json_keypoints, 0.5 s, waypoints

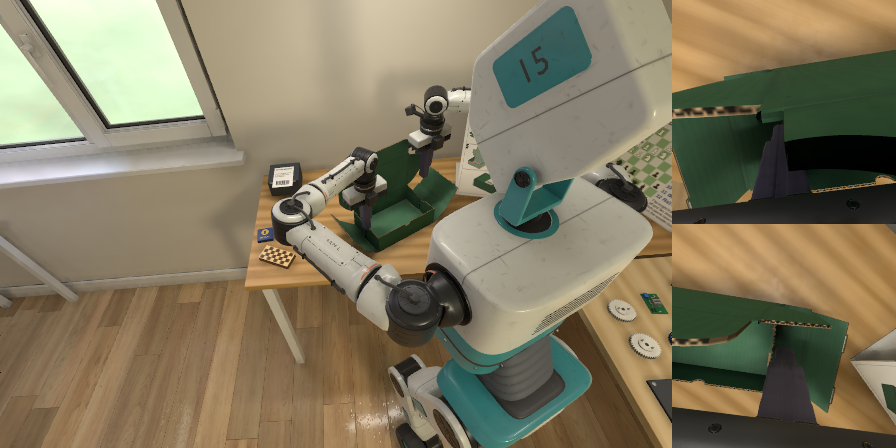R 522 -158 913, 4 1 -100, 7 -100 0, 0. L 490 81 827, 0 0 -100, 6 -100 0, 0. Base. Camera -159 433 1648, 63 -24 -74, -45 -89 -9
{"right": {"points": [517.0, -158.5, 1032.6, 520.9, -147.8, 912.7, 522.2, -167.7, 912.6]}, "left": {"points": [489.9, 81.6, 947.1, 490.1, 71.3, 827.1, 489.0, 91.2, 827.1]}, "base": [0.0, 0.0, 0.000]}

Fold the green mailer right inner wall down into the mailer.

{"right": {"points": [527.6, -255.1, 1039.9, 526.5, -235.1, 919.9, 529.3, -275.0, 919.9]}, "left": {"points": [491.6, 82.5, 938.2, 492.0, 72.6, 818.2, 490.8, 92.5, 818.2]}, "base": [0.0, 0.1, 0.000]}
